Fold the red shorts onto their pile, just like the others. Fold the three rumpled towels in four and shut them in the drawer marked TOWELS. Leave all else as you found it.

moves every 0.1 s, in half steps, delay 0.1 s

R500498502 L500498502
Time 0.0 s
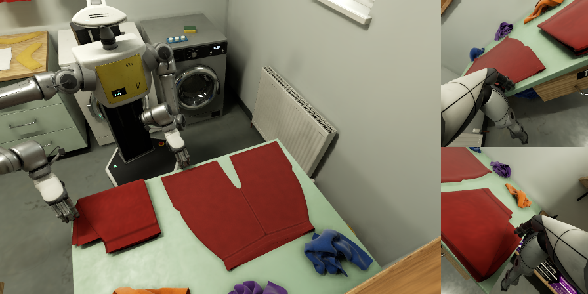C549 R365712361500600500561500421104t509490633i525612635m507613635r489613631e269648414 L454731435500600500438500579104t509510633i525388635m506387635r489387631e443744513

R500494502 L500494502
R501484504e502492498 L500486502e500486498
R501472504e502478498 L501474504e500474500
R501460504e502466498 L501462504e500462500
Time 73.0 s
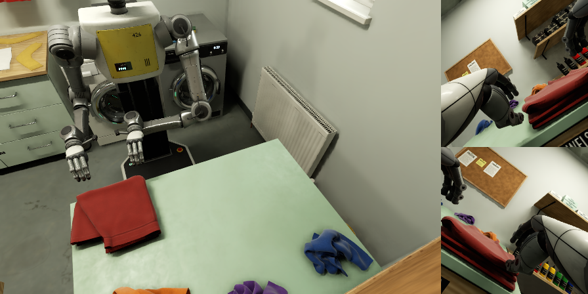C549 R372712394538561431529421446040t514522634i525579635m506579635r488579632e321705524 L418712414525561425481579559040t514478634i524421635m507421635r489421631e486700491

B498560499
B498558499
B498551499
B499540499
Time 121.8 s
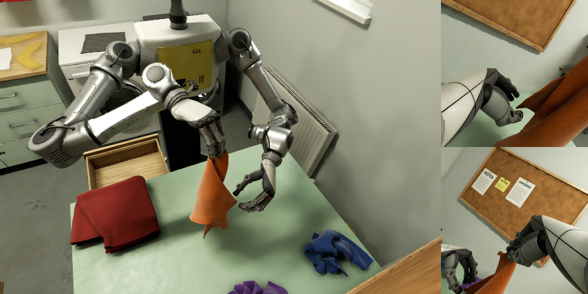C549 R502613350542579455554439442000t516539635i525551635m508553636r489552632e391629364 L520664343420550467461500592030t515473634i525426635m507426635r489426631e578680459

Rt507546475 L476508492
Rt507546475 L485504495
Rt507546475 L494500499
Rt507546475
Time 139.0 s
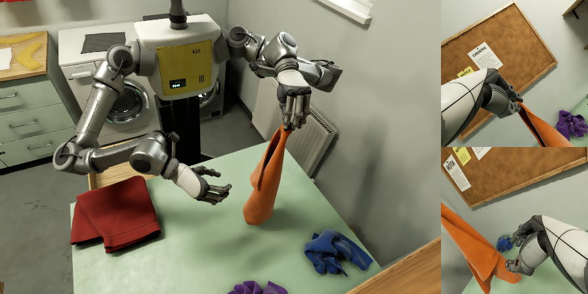C549 R506655353575553539547500412040t514522634i525578635m507579636r489579631e380668382 L549608369508582443488558581000t517458635i527445636m507446636r489449632e606627462

Lt506455475
Lt506455475
Lt506455475
Lt506455475
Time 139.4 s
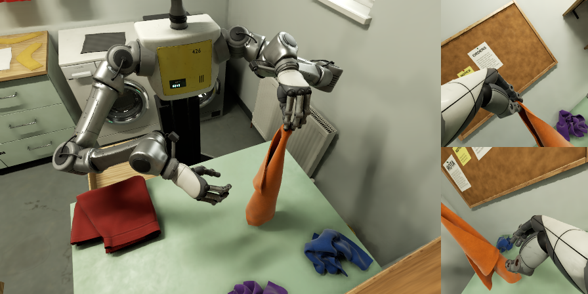C549 R506655353575553539547500412040t514522634i525578635m507579636r489579631e379668382 L549608369508582443488558581000t517459635i527445636m507446636r489449632e606627462

Lt506455475
Lt506455475
Lt506455475
Lt506455475
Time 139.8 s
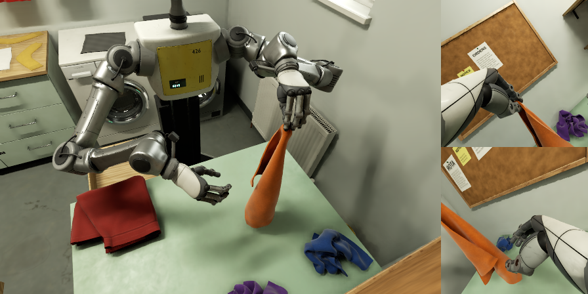C549 R506655353575553539547500412040t514522634i525578635m507579636r489579631e380668382 L549608369508582443488558581000t517459635i527445636m507446636r489449632e606627462

Lt506455475
Lt506455475
Lt506455475
Lt506455475
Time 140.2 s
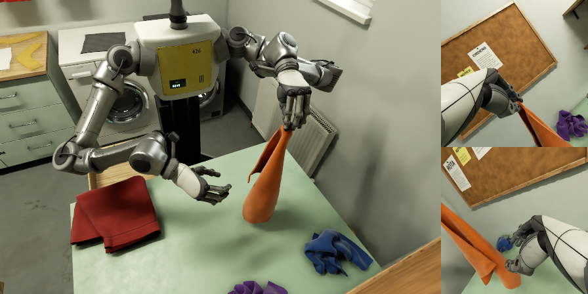C549 R506655353575553539547500412040t514522634i525578635m507579636r489579631e380668382 L549608369508582443488558581000t517458635i527445636m507446636r489449632e606627462

Lt506455475
Lt506456475
Lt506456475
Lt506455475
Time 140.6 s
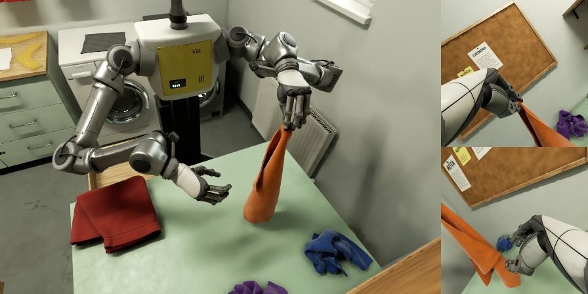C549 R506655353575553539547500412040t514522634i525578635m507579636r489579631e380668382 L549608369508582443488558581000t517459635i527445636m507446636r489449632e606627462

Lt506455475
Lt506455475
Lt506455475
Lt506455475
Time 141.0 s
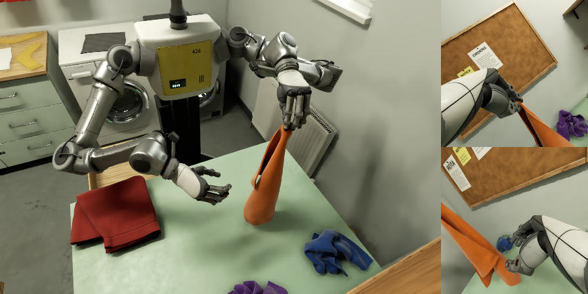C549 R506655353575553539547500412040t514522634i525578635m507579636r489579631e380668382 L549608369508582443488558581000t517458635i527445636m507446636r489449632e606627462

Lt506455475
Lt506455475
Lt506455475
Lt506455475
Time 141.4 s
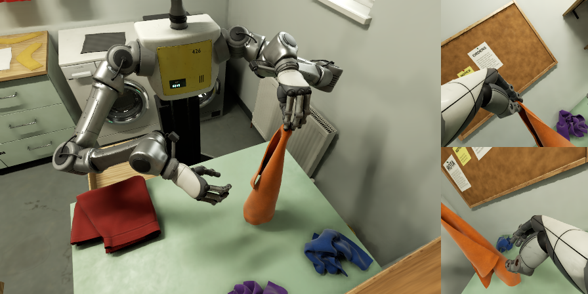C549 R506655353575553539547500412040t514522634i525578635m507579636r489579631e380668382 L549608369508582443488558581000t517458635i527445636m507446636r489449632e606627462

Lt506455475
Lt506455475
Lt506455475
Lt506455475
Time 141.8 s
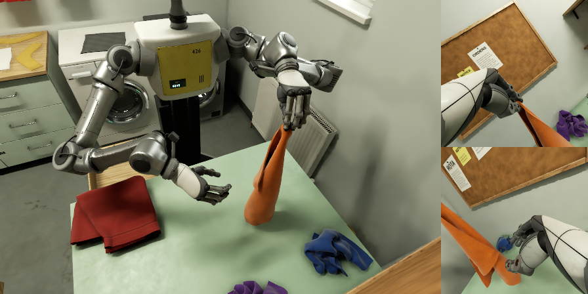C549 R506655353575553539547500412040t514522634i525578635m507579636r489579631e380668382 L549608369508582443488558581000t517458635i527445636m507446636r489449632e606627462

Lt506455475
Lt506455475
Lt506455475
Lt506455475
